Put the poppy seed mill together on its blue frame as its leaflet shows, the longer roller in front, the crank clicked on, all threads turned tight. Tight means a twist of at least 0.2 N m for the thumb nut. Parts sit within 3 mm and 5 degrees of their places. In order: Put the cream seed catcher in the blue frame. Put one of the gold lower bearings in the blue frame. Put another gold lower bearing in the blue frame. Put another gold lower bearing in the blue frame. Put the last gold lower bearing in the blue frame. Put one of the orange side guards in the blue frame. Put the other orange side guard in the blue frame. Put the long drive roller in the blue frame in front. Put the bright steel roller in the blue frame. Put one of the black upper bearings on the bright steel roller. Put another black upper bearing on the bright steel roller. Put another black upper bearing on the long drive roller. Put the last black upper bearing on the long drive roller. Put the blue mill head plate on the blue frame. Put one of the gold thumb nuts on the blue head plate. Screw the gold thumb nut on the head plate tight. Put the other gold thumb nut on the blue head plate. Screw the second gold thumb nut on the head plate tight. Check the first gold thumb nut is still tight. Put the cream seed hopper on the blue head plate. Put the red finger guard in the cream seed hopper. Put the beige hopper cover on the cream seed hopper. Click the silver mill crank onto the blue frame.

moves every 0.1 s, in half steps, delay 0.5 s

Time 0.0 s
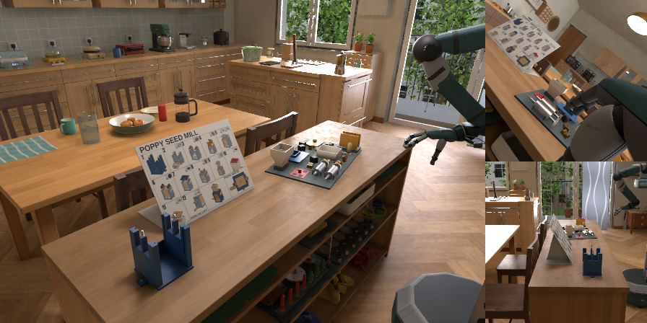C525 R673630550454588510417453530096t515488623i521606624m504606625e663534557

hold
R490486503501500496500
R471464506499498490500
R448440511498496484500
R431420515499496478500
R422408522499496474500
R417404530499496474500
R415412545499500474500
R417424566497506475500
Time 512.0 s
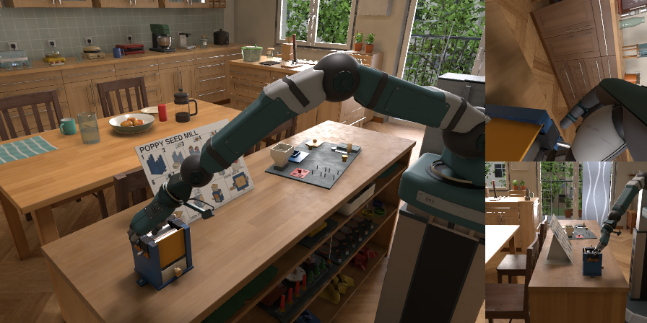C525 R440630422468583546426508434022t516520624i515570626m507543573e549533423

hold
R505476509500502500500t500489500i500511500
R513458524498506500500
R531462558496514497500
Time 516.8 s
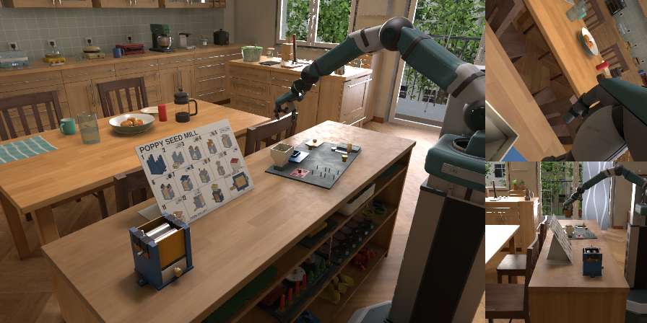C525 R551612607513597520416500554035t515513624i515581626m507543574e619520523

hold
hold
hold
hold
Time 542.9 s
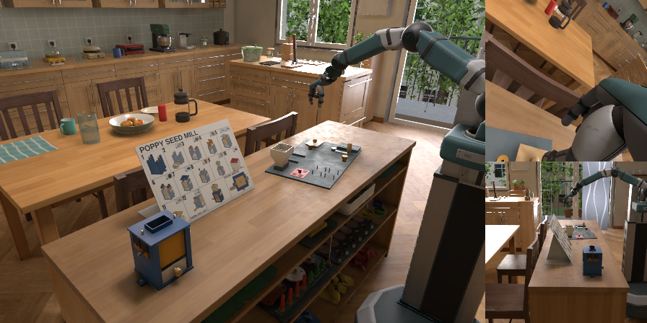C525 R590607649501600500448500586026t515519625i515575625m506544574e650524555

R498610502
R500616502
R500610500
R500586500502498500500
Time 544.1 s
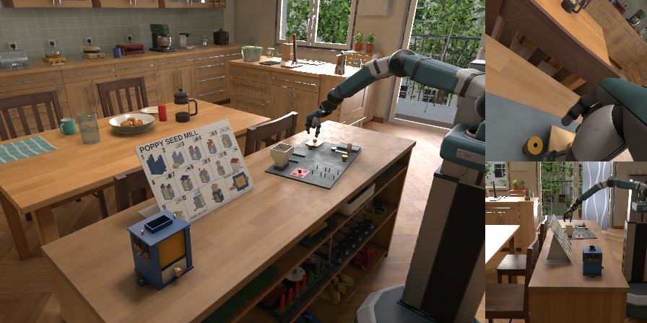C525 R590646650501600501448500585026t515519625i515575625m506544574e646547562

R492554497
R496552497
R498540498
R500528500
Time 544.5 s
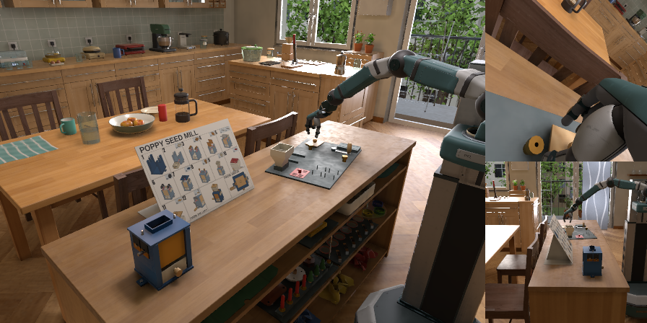C525 R590647650501600501448500585026t515519625i515575625m506544574e645547562

R500516500
R500506498500500500500
hold
hold
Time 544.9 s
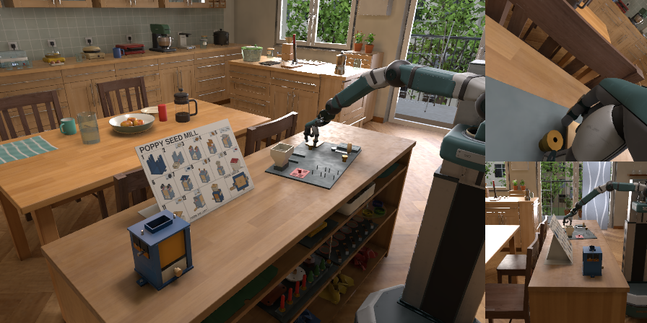C525 R589658649501600500448500585026t515519625i515575625m506544574e644556563

Rt500508500i500495500
hold
Rt500507500i500495500
Rt500506500i500495500
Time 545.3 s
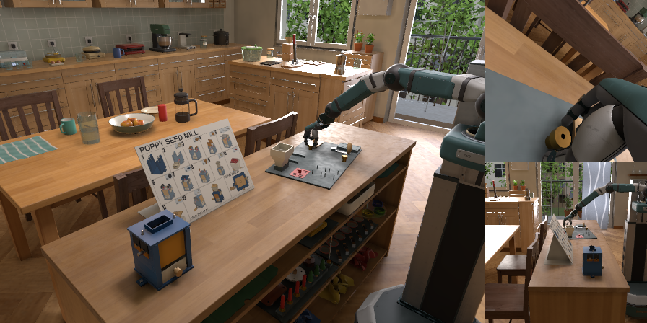C525 R589661649501600500447500585026t515519625i515575625m506544574e644560563

Rt500506500i500495500
Rt500505500i500494500
Rt500500499i500494500
Rt500505498i500496499
Rt500510497i501493498m500500498
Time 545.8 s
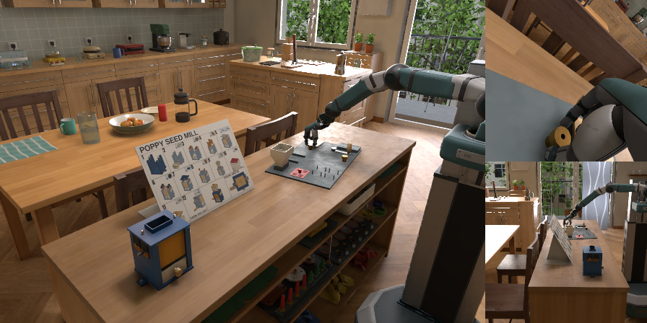C525 R589661649501600500447500585016t515526625i515570626m506544574e644560563

R500500500t501514497i502491497m500500497
R500496500m500500497
R500474500i501489497m500500497
R500444500m500500497
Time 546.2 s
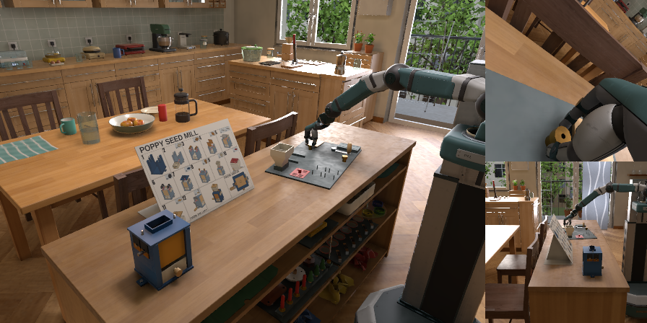C525 R589660649501600501447500585011t515529625i515566626m506544574e644560563

R500412500m500500497
R500390500
R498378498m500500497
R495372489500498500500
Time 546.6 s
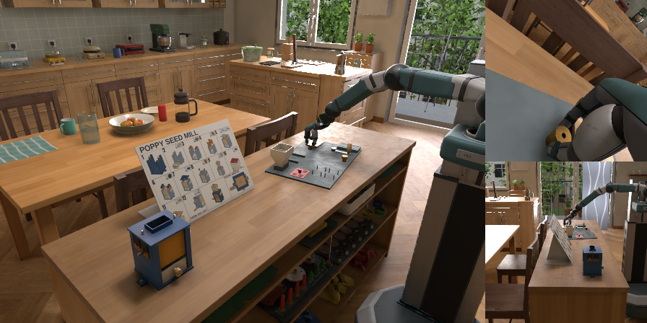C525 R589660649501600500447500585009t515531625i516566626m507544572e644559563

R485382464500494500500m500500497
R472398434498490500500
R460428406498486498500t500511497m500501497
R452456389498484500500
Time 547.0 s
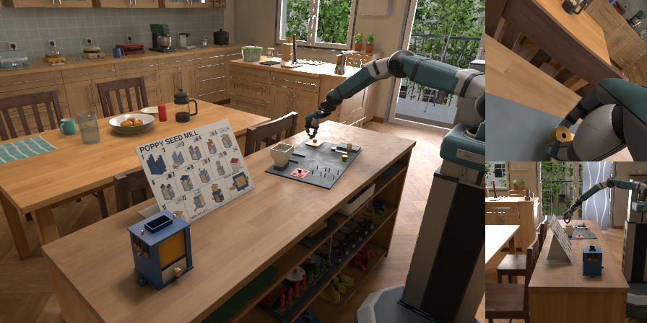C525 R588643649501600501447500585009t515531625i515566626m507544568e645545561

R449480380498482500500
R446492376498480500500
R444498374498480500500
R446500374498478500500
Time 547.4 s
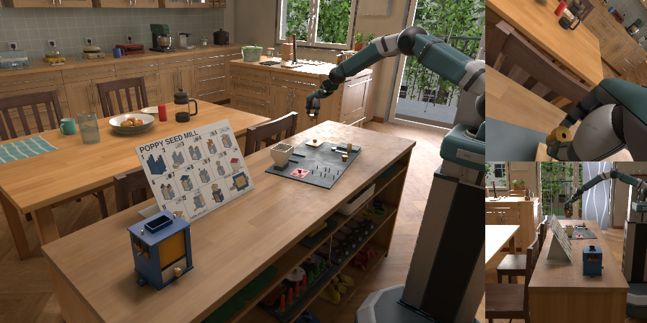C525 R585618642501600501444499583009t516531625i515566626m507544565e647525553

R446502374500478500500
R444502372500478500500
R444500372498476500500
R444500374498476500500
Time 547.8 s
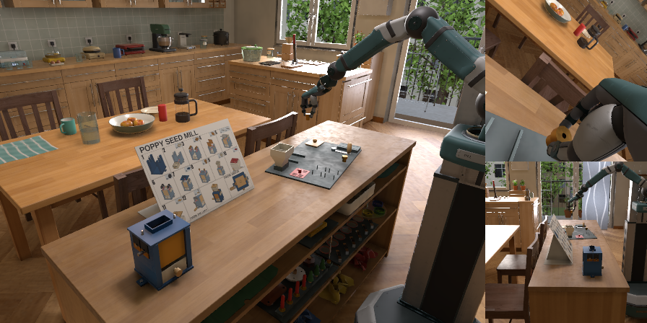C525 R575612617501600501434500575009t515531625i515566626m507545563e644511540

R444500374498476500500
R444500372498476500500
R444500372500476500500
R446500374500476500500
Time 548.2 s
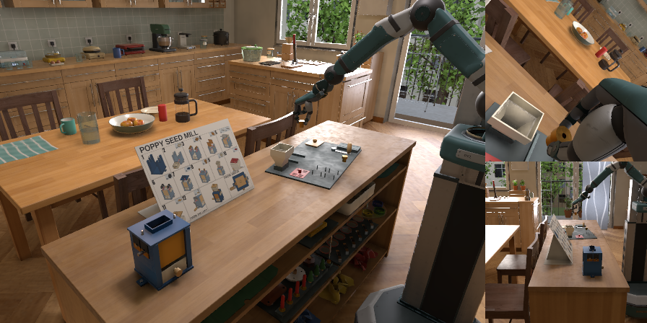C525 R564612590500600502422499563009t515531625i515566626m507545563e641505529

R449500380500476500500
R454500391500480500500
R465500415498484500500
R476498440498490500500
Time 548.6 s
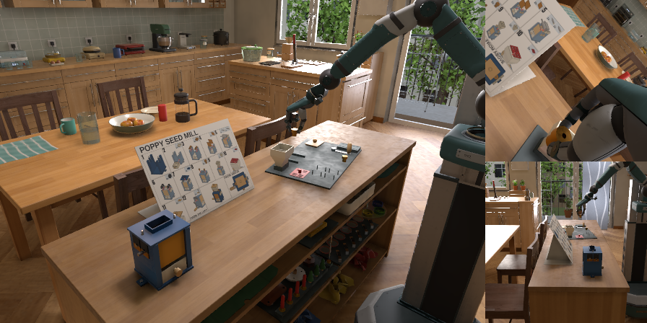C525 R552612563501600501412500548009t515531625i515566626m507545563e637502518

R486500466
R496500485500498500500
R499500496
hold
